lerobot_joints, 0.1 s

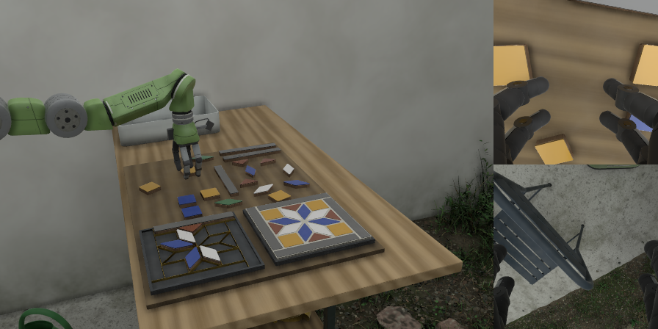R joints 11 -29 89 57 109 161 8, 446 -267 137, 0 0 -100, 0 100 0, 126, tips 18 -74 147, 18 74 147, -18 74 147, -18 -74 147. L joints 48 17 52 33 135 127 -138, 434 586 66, 0 -1 -100, 71 -70 1, 51, tips 18 33 147, 18 -33 146, -18 -34 147, -18 33 147. Torso joints 746. Base. Camera 1052 -509 630, -33 85 -41, 94 35 -5
{"right_j1.pos": 11.0, "right_j2.pos": -28.7, "right_j3.pos": 88.5, "right_j4.pos": 57.5, "right_j5.pos": 108.7, "right_j6.pos": 160.9, "right_j7.pos": 7.7, "right_grip.pos": 100, "right_thumb_x.pos": 18.4, "right_thumb_y.pos": -73.8, "right_thumb_z.pos": 146.7, "right_index_x.pos": 18.4, "right_index_y.pos": 73.6, "right_index_z.pos": 146.7, "right_middle_x.pos": -18.4, "right_middle_y.pos": 73.6, "right_middle_z.pos": 146.7, "right_ring_x.pos": -18.4, "right_ring_y.pos": -73.6, "right_ring_z.pos": 146.7, "left_j1.pos": 47.9, "left_j2.pos": 16.8, "left_j3.pos": 51.8, "left_j4.pos": 32.7, "left_j5.pos": 135.4, "left_j6.pos": 126.9, "left_j7.pos": -137.6, "left_grip.pos": 40, "left_thumb_x.pos": 18.4, "left_thumb_y.pos": 33.4, "left_thumb_z.pos": 146.8, "left_index_x.pos": 18.4, "left_index_y.pos": -33.4, "left_index_z.pos": 146.4, "left_middle_x.pos": -18.4, "left_middle_y.pos": -33.8, "left_middle_z.pos": 146.9, "left_ring_x.pos": -18.4, "left_ring_y.pos": 33.3, "left_ring_z.pos": 146.6, "t1.pos": 745.9, "forward.pos": 0.0, "left.pos": 0.0, "turn_left.pos": 0.0}

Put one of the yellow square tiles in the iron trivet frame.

{"right_j1.pos": 11.0, "right_j2.pos": -28.7, "right_j3.pos": 88.5, "right_j4.pos": 57.4, "right_j5.pos": 108.7, "right_j6.pos": 160.9, "right_j7.pos": 7.7, "right_grip.pos": 100, "right_thumb_x.pos": 18.4, "right_thumb_y.pos": -73.8, "right_thumb_z.pos": 146.7, "right_index_x.pos": 18.4, "right_index_y.pos": 73.6, "right_index_z.pos": 146.7, "right_middle_x.pos": -18.4, "right_middle_y.pos": 73.6, "right_middle_z.pos": 146.7, "right_ring_x.pos": -18.4, "right_ring_y.pos": -73.6, "right_ring_z.pos": 146.7, "left_j1.pos": 52.7, "left_j2.pos": 23.3, "left_j3.pos": 45.5, "left_j4.pos": 30.0, "left_j5.pos": 138.1, "left_j6.pos": 122.3, "left_j7.pos": -138.2, "left_grip.pos": 40, "left_thumb_x.pos": 18.5, "left_thumb_y.pos": 33.5, "left_thumb_z.pos": 146.7, "left_index_x.pos": 18.4, "left_index_y.pos": -33.1, "left_index_z.pos": 146.3, "left_middle_x.pos": -18.4, "left_middle_y.pos": -33.9, "left_middle_z.pos": 146.9, "left_ring_x.pos": -18.4, "left_ring_y.pos": 32.9, "left_ring_z.pos": 146.5, "t1.pos": 745.9, "forward.pos": 0.1, "left.pos": 0.0, "turn_left.pos": 0.0}
